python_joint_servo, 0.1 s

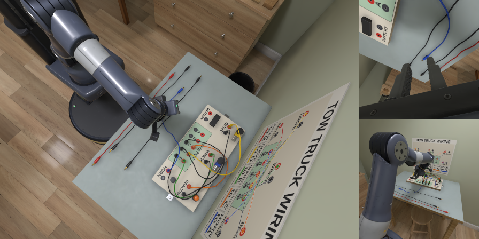R joints 8 34 68 30 83 32, 563 41 165, 2 50 -86, -71 -60 -37, 28. Torso joints 384. Base. Camera 708 -175 831, -13 29 -95, 80 59 7
arm.servo_j([0.144, 0.596, 1.184, 0.531, 1.441, 0.556])
arm.gripper.move(0.028)
torso.move(0.384)
base.move(0.000, 0.000, 0.000)

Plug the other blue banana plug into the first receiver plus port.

arm.servo_j([0.085, 0.578, 1.251, 0.629, 1.432, 0.729])
